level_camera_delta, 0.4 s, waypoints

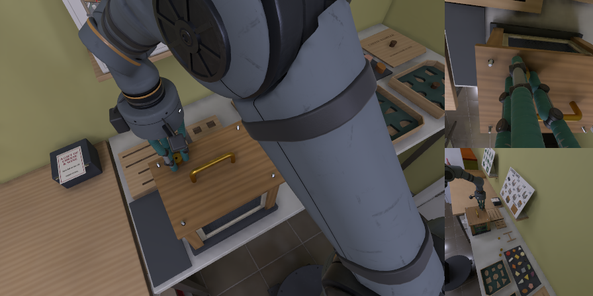R -147 460 289, 0 100 -1, 22 0 98, 25. Base. Camera 670, -7 82 56, 100 9 0

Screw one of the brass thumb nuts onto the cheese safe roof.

R494477497500472500475 B499500500
